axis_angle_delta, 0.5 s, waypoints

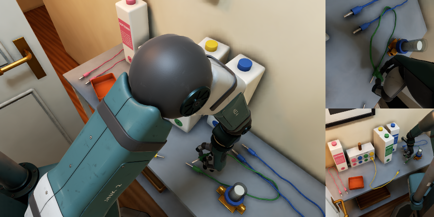R 430 168 65, -49 46 -74, 21 -77 -61, 3, tips 19 34 106, 19 58 108, 7 45 62. Base. Camera 234 -94 760, 16 58 -80, 96 -27 -1

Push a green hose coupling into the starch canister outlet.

position: -2.5 1.6 -0.2; rotation: 0.26 -0.11 0.96 36.6; gripper: 0.0; thumb: 0.0 0.4 -0.2; index: 0.1 -1.0 -0.6; middle: 0.0 -0.1 0.0
base: 0.0 0.0 0.0
